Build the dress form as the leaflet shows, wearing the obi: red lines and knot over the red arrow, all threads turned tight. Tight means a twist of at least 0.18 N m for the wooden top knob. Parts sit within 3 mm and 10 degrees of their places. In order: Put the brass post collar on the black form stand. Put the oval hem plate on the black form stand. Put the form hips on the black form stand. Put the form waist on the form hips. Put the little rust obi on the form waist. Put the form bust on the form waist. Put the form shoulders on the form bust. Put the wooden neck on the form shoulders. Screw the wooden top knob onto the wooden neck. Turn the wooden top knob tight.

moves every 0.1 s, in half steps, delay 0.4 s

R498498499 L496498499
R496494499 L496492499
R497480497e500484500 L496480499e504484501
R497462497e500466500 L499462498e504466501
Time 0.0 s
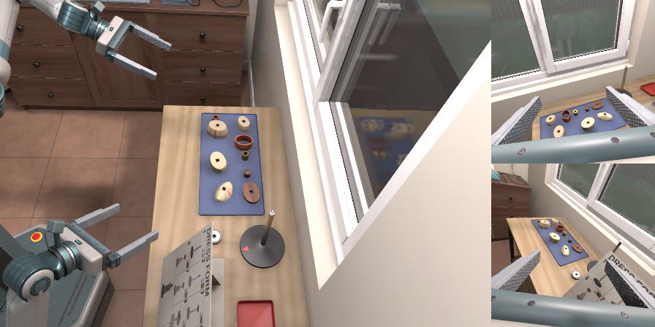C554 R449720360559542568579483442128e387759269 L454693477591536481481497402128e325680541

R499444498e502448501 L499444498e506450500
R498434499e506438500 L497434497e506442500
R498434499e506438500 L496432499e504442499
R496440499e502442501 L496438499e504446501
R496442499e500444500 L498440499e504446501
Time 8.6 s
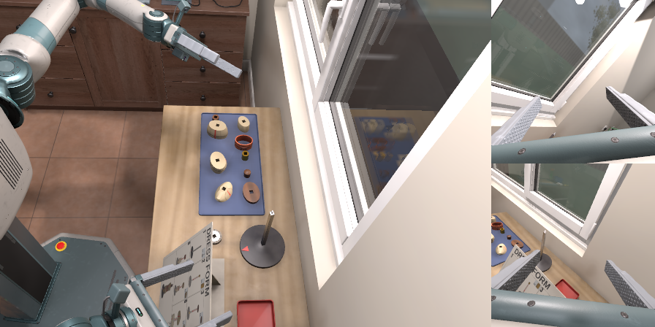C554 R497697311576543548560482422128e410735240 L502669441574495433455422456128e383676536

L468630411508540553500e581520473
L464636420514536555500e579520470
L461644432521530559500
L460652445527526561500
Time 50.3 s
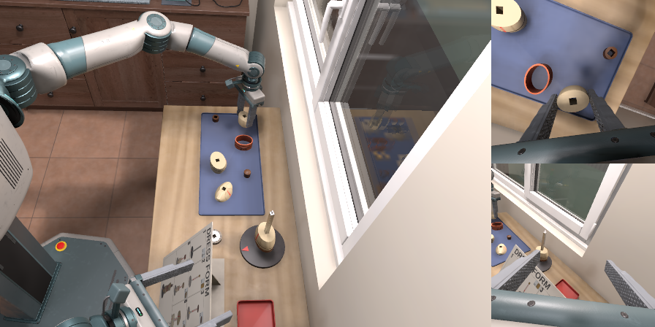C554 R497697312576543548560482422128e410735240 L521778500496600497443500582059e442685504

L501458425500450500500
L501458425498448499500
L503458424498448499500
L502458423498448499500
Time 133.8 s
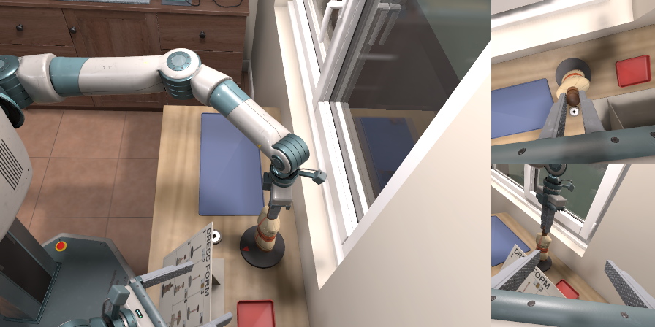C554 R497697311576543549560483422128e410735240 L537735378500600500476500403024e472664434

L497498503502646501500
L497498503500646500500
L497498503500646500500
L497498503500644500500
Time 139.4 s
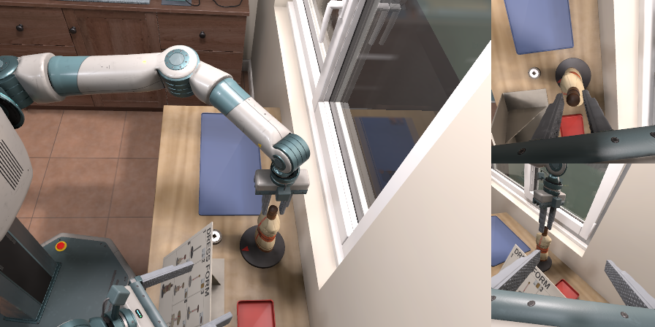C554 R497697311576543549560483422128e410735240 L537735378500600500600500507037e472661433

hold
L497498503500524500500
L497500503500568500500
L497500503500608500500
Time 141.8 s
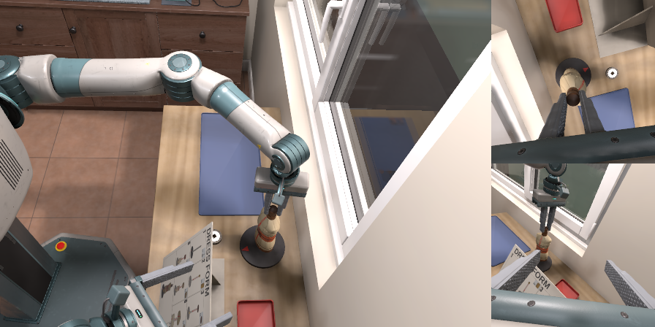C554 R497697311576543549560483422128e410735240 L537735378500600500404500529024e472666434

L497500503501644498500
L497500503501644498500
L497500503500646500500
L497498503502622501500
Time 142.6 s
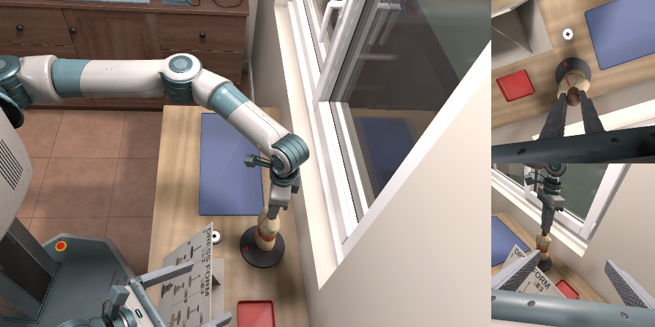C554 R497697311576543549560483422128e410735240 L537735378500600500538500593024e472668434

hold
hold
L497498503500500500513
hold
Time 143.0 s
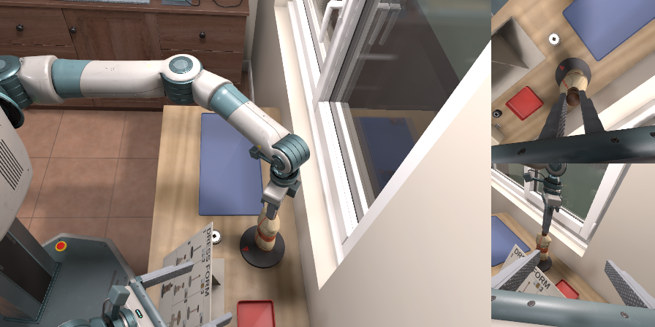C554 R497697311576543549560483422128e410735240 L537735378500600500547500588024e472668434

hold
hold
L497498501500492500500
L497498501500454500500
L497498501500412500500
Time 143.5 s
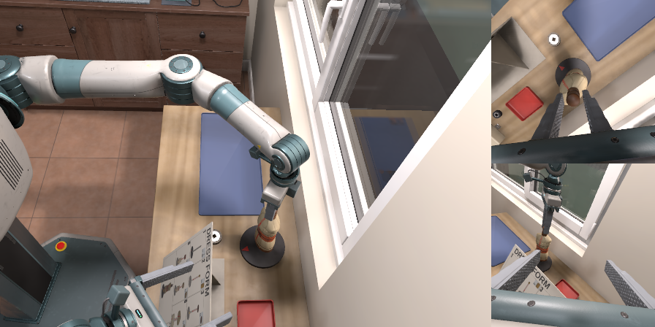C554 R497697311576543549560483422128e410735240 L537735378500600500547500588037e472668434

L497498503500378500500
L497498503500362500500
L497498503500356500500e499494491
L498498504500356500500
L499498502500354500500
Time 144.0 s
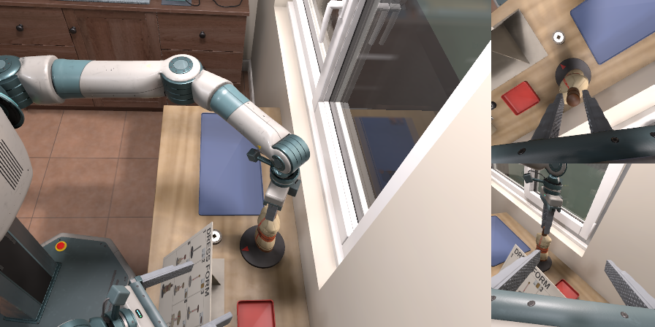C554 R497697311576543549560483422128e410735240 L537735378500600500520500598037e472668434

L497498503501354498500
L497498503501354498500
L497498503498356499500
L497498501498356499500
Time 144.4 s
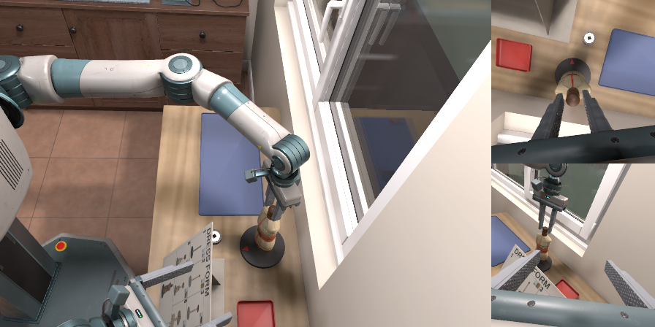C554 R497697311576543549560483422128e410735240 L537735378500600500445500583037e472667434

L497498501498354499500
L497498501500354500500
L497498503500354500500
L497498503500354500500
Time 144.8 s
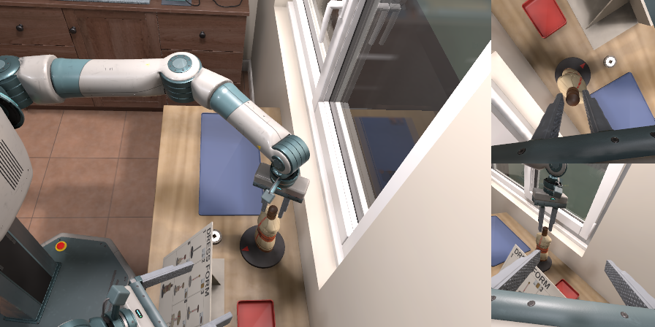C554 R497697311576543549560483422128e410735240 L537735378500600500402500517037e472666434

L497498503500354500500
L497498503500354500500e498488490
L497498501500356500500
L499496502501356498500
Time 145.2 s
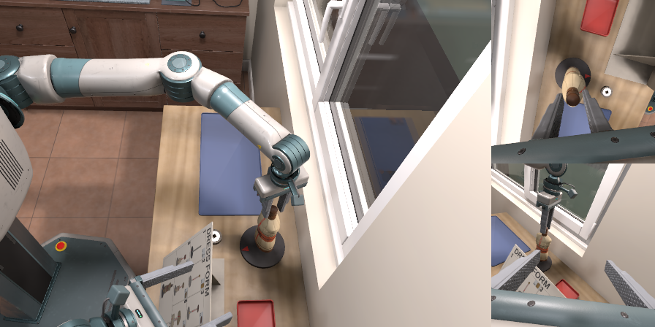C554 R497697311576543549560483422128e410735240 L537735378500600500426500433037e472666434

L497498501501354498500
L497498503500354500500
L497498503500354500500
L497498503500354500500
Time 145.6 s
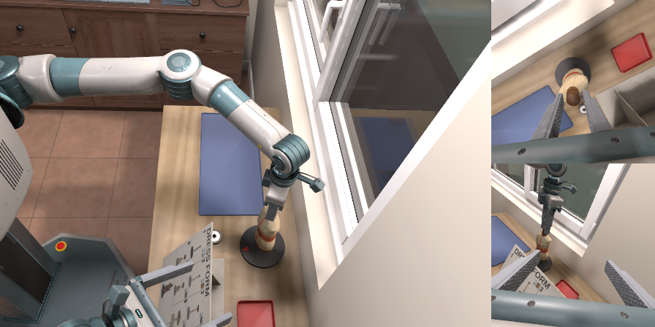C554 R497697311576543549560483422128e410735240 L537735378500600500498500400037e472663433

L497498501500354500500
L497498501500354500500
L497498503500362500500
L497498503500400500500
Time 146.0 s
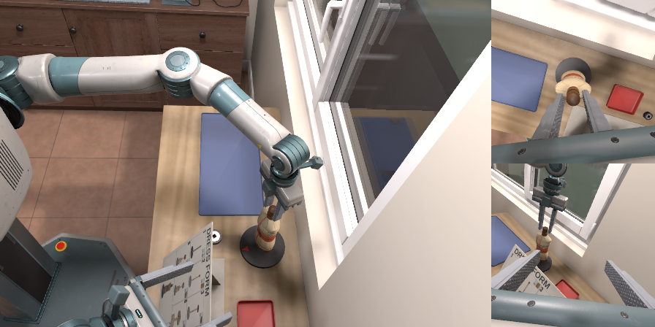C554 R497697311576543549560483422128e410735240 L537735378500600500571500430037e472662433

L497498503
L497498503500478500500
hold
hold
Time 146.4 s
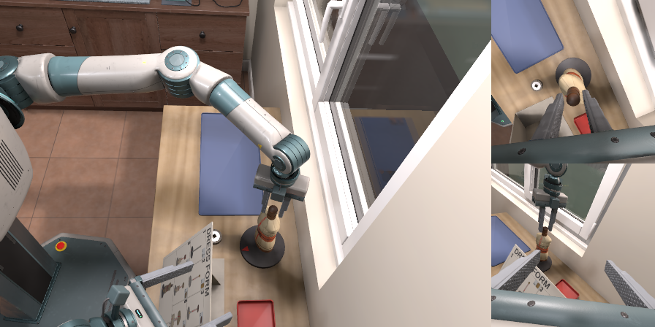C554 R497697311576543549560483422128e410735240 L537735378500600500600500497037e472661433

L497498503500500500463
hold
hold
hold
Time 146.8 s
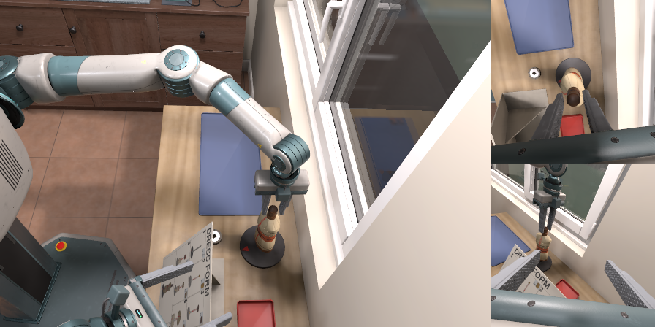C554 R497697311576543549560483422128e410735240 L537735378500600500600500507037e472661433

L497498503500506500500
L497498503500542500500
L497498503500582500500
L497498503500614500500
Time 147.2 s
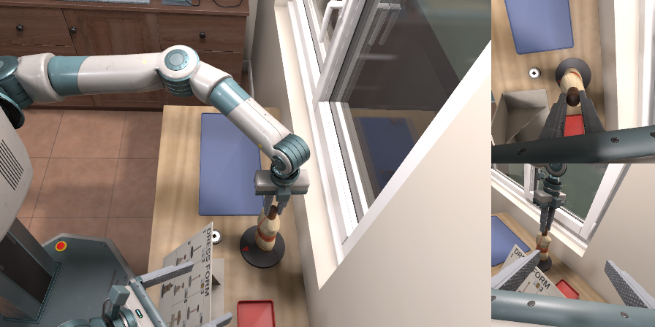C554 R497697311576543549560483422128e410735240 L537735378500600500600500507024e472661433

L497498503500630500500
L497498503500634500500
L497498503500636500500
L497498503500636500500
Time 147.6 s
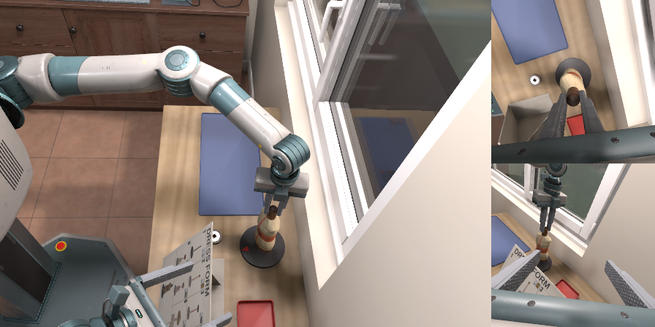C554 R497697311576543549560483422128e410735240 L537735378500600500596500472024e472661433

L497498503500636500500
L497498503500636500500
L497498503500636500500
L497498503500636500500
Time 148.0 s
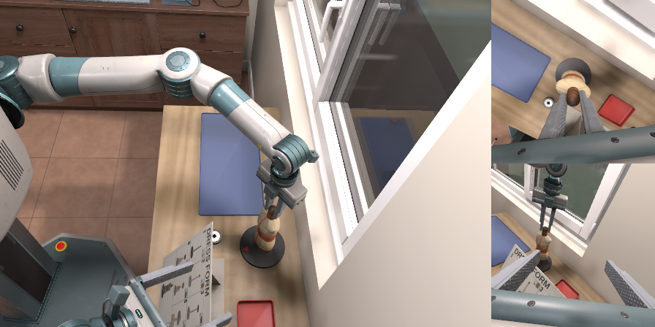C554 R497697311576543549560483422128e410735240 L537735378500600500551500414024e472663433

L497498503500636500500
L497498503500636500500
L497498503500636500500
L497498503500636500500
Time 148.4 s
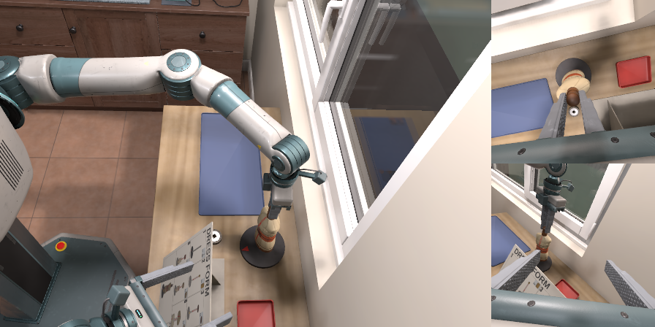C554 R497697311576543549560483422128e410735240 L537735378500600500469500405024e472664434

L497498503500636500500
L497498503500636500500
L497498503500636500500
L497498503502636501500
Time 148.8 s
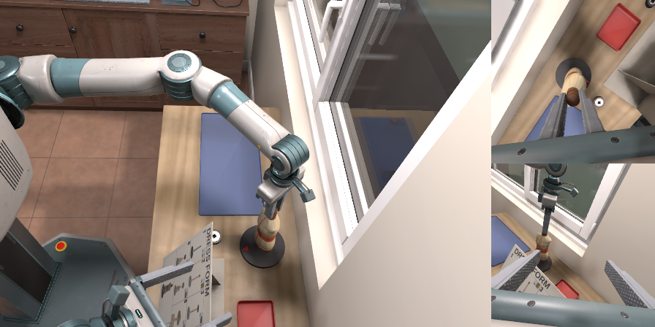C554 R497697311576543549560483422128e410735240 L537735378500600500412500452024e472666434

L497498503502636501500
L497498503500636500500
L497498503500634500500
L497498503500626500500
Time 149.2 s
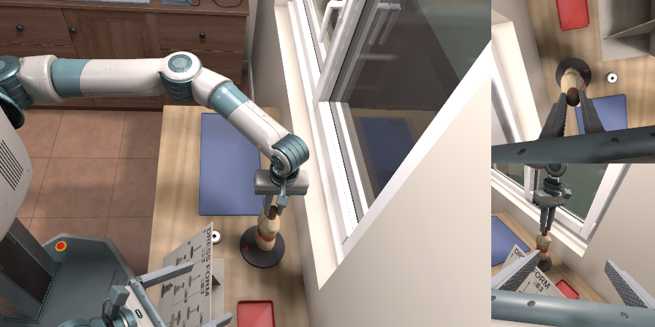C554 R497697311576543549560483422128e410735240 L537735378500600500403500525024e472667434

L497498503500614500500
L497498503500606500500
L497498503500602500500
L497498503500600500500
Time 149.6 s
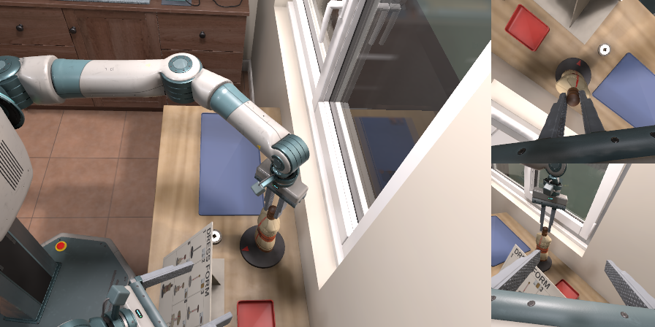C554 R497697311576543549560483422128e410735240 L537735378500600500437500578025e472668434

L497498503500600500500e500498489
L497498503500600500500
L497498503501596498500
L497498503501570498500
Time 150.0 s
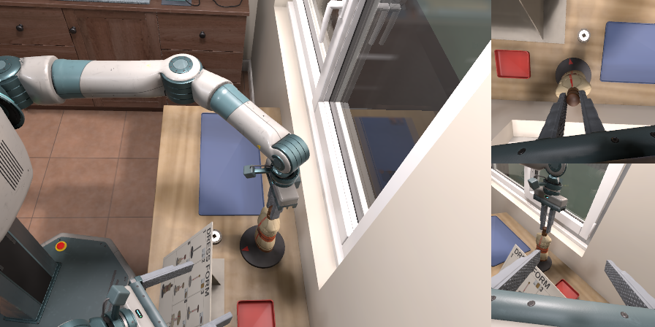C554 R497697311576543549560483422128e410735240 L537735378500600500490500600025e472668434

hold
hold
L497498503500506500500
hold
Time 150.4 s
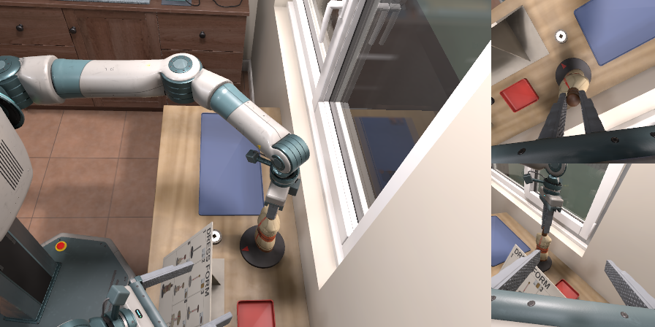C554 R497697311576543549560483422128e410735240 L537735378500600500540500592025e472668434

hold
hold
L497498501500502500521
hold
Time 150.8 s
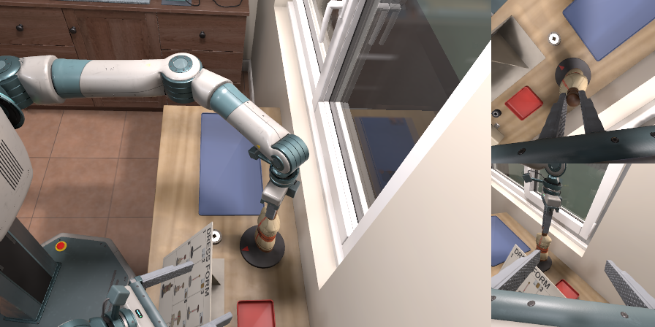C554 R497697311576543549560483422128e410735240 L537735378500600500546500589024e472668435

hold
L497498503500500500500
hold
hold
L498472504500500500511
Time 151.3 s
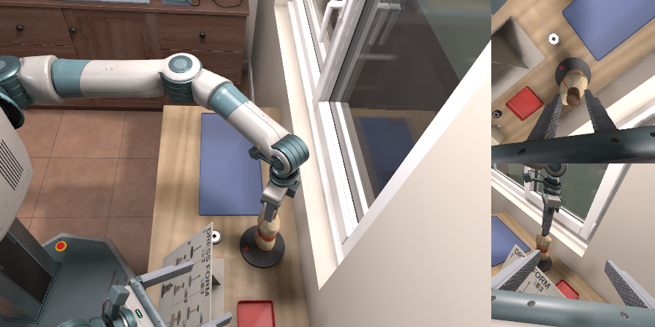C554 R497697311576543549560483422128e410735240 L537735378500600500547500588045e472668434

L494448504500500500535
L475420509
L450410516500500500520
L419420527
L394442536500500500518
L379460541
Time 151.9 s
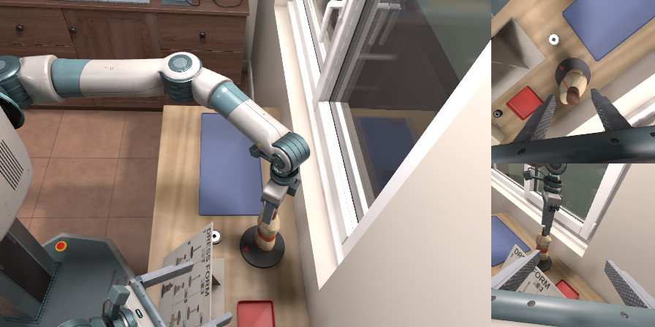C554 R497697311576543549560483422128e410735240 L536729378500600500547500588080e472664435

L377470542499500502510
L392476537
L412484529
L443490518
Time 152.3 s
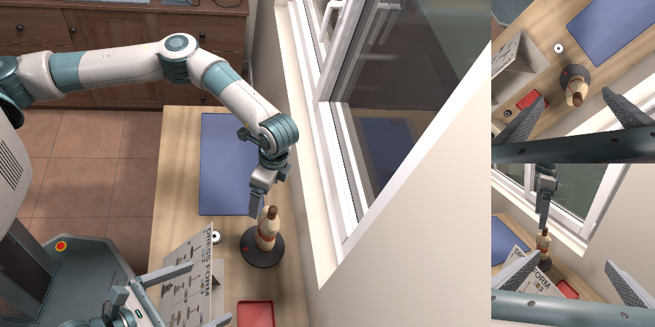C554 R497697311576543549560483422128e410735240 L522719382501600500547499588118e469658450

hold
hold
L495498502
hold
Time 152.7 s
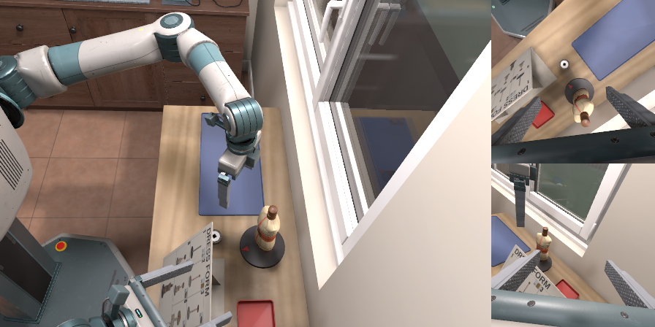C554 R497697311576543549560483422128e410735240 L508716387501600500547499588128e466656461

hold
hold
hold
hold
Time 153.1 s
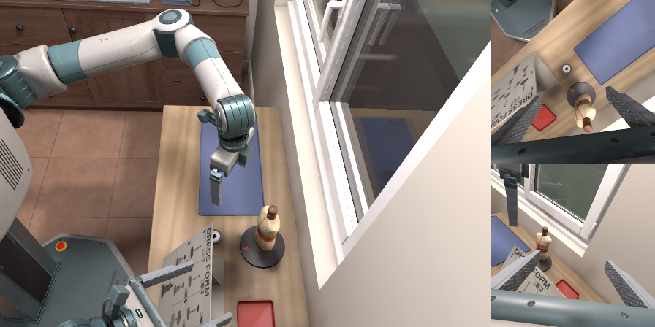C554 R497697311576543549560483422128e410735240 L506715387500600500547500588128e466656462

hold
hold
hold
hold
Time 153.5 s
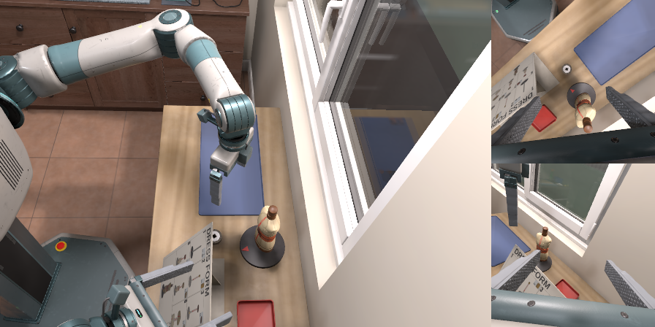C554 R497697311576543549560483422128e410735240 L506715387500600500547500588128e466656462

hold
hold
hold
hold
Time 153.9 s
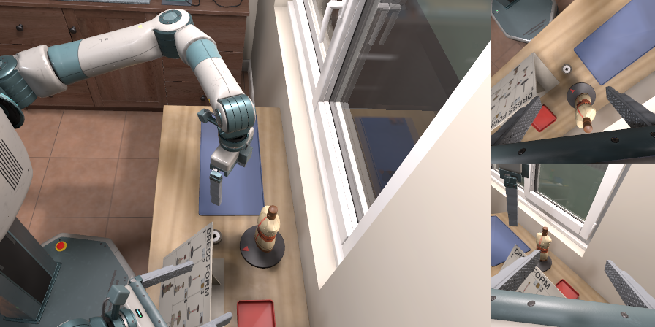C554 R497697311576543549560483422128e410735240 L506715387500600500547500588128e466656462

done
